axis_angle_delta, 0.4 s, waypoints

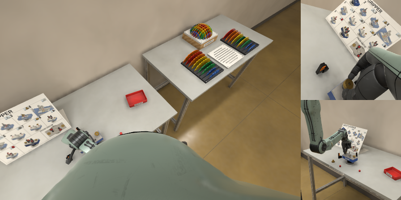R 390 395 108, 0 0 -100, 57 82 0, 14, tips 19 33 149, 21 79 150, 8 52 90, -13 48 80. Base. Camera 97 -9 988, 53 -8 -85, -15 -99 0

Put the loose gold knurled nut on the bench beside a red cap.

position: 0.1 -0.1 0.0; rotation: -0.24 0.42 0.87 0.4; gripper: 0.9; thumb: 0.1 0.5 0.0; index: 0.0 -0.4 0.0; middle: 0.0 0.0 0.0; ring: 0.0 0.0 0.0
base: 0.0 0.0 0.0
